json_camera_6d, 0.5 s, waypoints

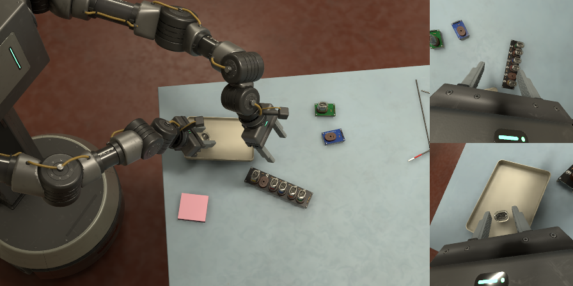R -25 -19 1948, 58 0 82, 53 76 -37, 45. L 163 9 1815, 48 57 67, -42 82 -39, 70. Camera 1783, -1 -43 -90
{"right": {"position": [-0.025, -0.019, 1.948], "rotation": [0.622, -0.647, -0.440, 0.530, 0.762, -0.372], "gripper": 0.045}, "left": {"position": [0.163, 0.009, 1.815], "rotation": [0.768, 0.095, -0.633, -0.423, 0.818, -0.390], "gripper": 0.070}}

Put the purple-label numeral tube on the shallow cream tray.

{"right": {"position": [-0.026, -0.035, 1.914], "rotation": [0.622, -0.648, -0.440, 0.530, 0.762, -0.373], "gripper": 0.045}, "left": {"position": [0.163, 0.008, 1.815], "rotation": [0.768, 0.093, -0.634, -0.422, 0.818, -0.391], "gripper": 0.070}}
